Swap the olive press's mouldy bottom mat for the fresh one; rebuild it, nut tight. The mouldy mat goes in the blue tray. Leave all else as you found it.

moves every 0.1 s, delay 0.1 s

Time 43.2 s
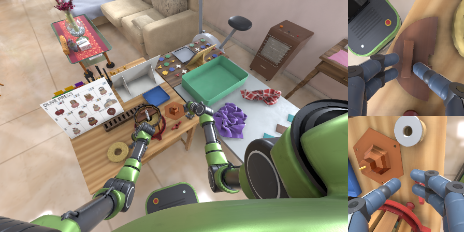C559 R523713385483595525553531421013t500484646i512514647m488515647e549654271 L443733326494593465413513548019t500519645i512482646m488483646e449651256

L498462505502484486500t500501500
L498459508507474486500
L498459510511468487500
L498459511513464488500
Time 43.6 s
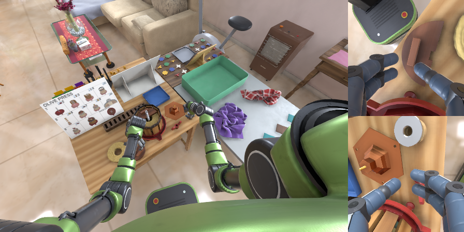C559 R523713385483595525553531421013t500484646i512514647m488515647e549654271 L443721328515594469409526532021t500520645i512481647m488482646e446651255

L498460511514462489500
L499460512514461489500
L499460512514461489500
L500461512514461488500
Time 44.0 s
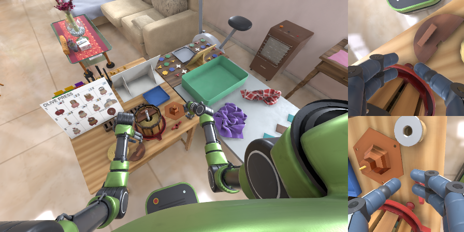C559 R523713385483595525553531421013t500484646i512514647m488515647e549654271 L444708333536593496407535496021t500520645i512481647m488482646e444653250

L500462512514461488500
L500467513514461488500
L501471517514462488500
L501477523509462485500
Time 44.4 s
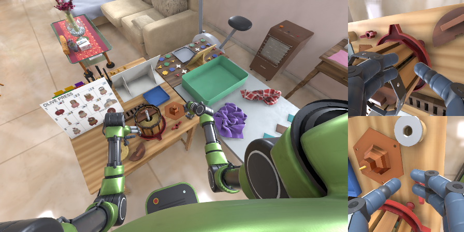C559 R523713385483595525553531421013t500484646i512514647m488515647e549654271 L444696338542586529422551463021t500520645i512481647m488482646e443654244

L502482531505463482500
L501489537501463479500
L502494541500463477500
L502498541500463477500
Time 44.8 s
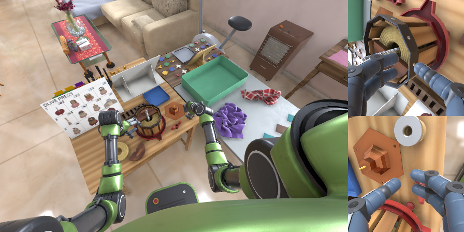C559 R523713385483595525553531421013t500484646i512514647m488515647e549654272 L444690349541575552455566440021t500520645i512481647m488482646e442653246

L502499541500464477500
L502499539498464479500
L503499537494465481500
L503498536485467485500
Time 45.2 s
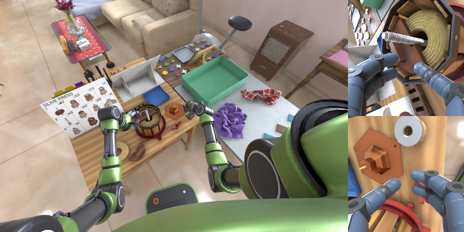C559 R523713385483595525553531421013t500484646i512514647m488515647e549654271 L445690365532566568506570429021t500520645i512481647m488482646e440651255

L503498536477470489500
L503498535471472491500
L502498532469473493500
L502497527471476494500
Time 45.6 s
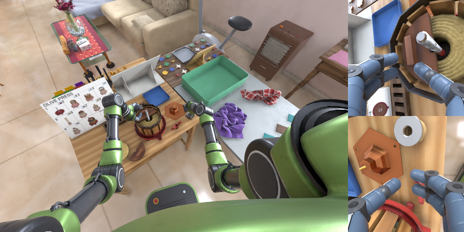C559 R523713385483595525553531421013t500484646i512514647m488515647e549654271 L446690377519581555539545420021t500520645i512481647m488482646e439643274

L502496521475480495500
L501496512484487496500
L500497505
hold
